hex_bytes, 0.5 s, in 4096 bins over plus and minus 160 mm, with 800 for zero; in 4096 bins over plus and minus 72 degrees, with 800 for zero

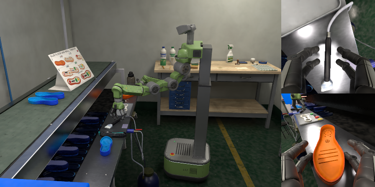R -93 837 2440, -55 35 -76, -81 0 59, 97, tips 18 -57 146, 18 56 146, -18 48 147, -18 -48 147. L -184 843 1801, 0 100 0, 86 0 -50, 43, tips 18 29 147, 18 -29 147, -18 -29 147, -18 29 147. Base. Camera 869, 0 33 94, 100 1 0

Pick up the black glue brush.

8008008008008008003AA8008008008008008008008008008008008007FF7FC865800800800AE08007D680080082F80080082A7FF8007E1800800800800
